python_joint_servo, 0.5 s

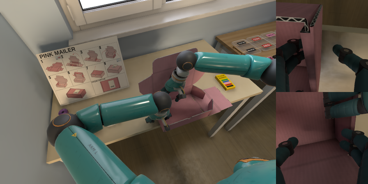R joints 103 27 -65 81 82 -84 -22, 505 93 87, -4 21 -98, -11 97 22, 76, tips 0 -52 146, 12 42 148, -12 40 148. L joints 88 66 -73 126 63 -77 3, 449 155 28, 22 -4 -97, -14 99 -8, 38, tips 0 28 146, 12 -27 146, -12 -28 146. Torso joints 381. Base. Camera 140 255 657, 62 -4 -78, -16 -98 -8
right.servo_j([1.791, 0.463, -1.129, 1.413, 1.439, -1.465, -0.387])
right.gripper.move(0.076)
right.move_thumb(0.000, -0.052, 0.146)
right.move_index(0.012, 0.042, 0.148)
right.move_middle(-0.012, 0.040, 0.148)
left.servo_j([1.542, 1.148, -1.283, 2.202, 1.093, -1.350, 0.044])
left.gripper.move(0.038)
left.move_thumb(0.000, 0.028, 0.146)
left.move_index(0.012, -0.027, 0.146)
left.move_middle(-0.012, -0.028, 0.146)
torso.move(0.381)
base.move(0.000, 0.000, 0.000)

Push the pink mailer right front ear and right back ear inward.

right.servo_j([1.677, 0.725, -0.962, 1.640, 1.604, -1.492, 0.078])
right.gripper.move(0.079)
right.move_thumb(0.000, -0.049, 0.146)
right.move_index(0.012, 0.047, 0.146)
right.move_middle(-0.012, 0.047, 0.147)
left.servo_j([1.633, 1.185, -1.193, 2.145, 1.393, -1.399, -0.083])
left.gripper.move(0.045)
left.move_thumb(0.000, 0.032, 0.146)
left.move_index(0.012, -0.030, 0.147)
left.move_middle(-0.012, -0.031, 0.147)
torso.move(0.382)
